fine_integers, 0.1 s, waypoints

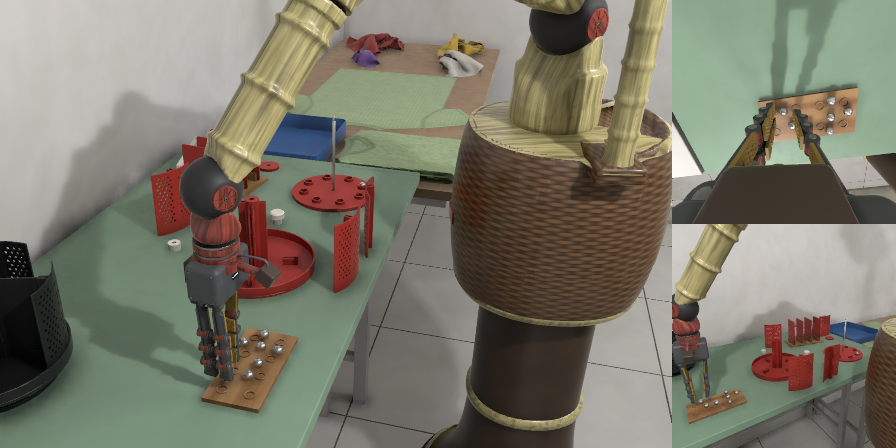R 574 423 51, 0 0 -100, -32 -95 0, 28. Base. Camera 376 1228 699, 4 -89 -46, -100 -5 1
57432,42321,5127,30982,-5123,-4,2788,0,0,0

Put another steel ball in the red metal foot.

57499,42286,4144,30978,-5121,-3,888,47,-31,5
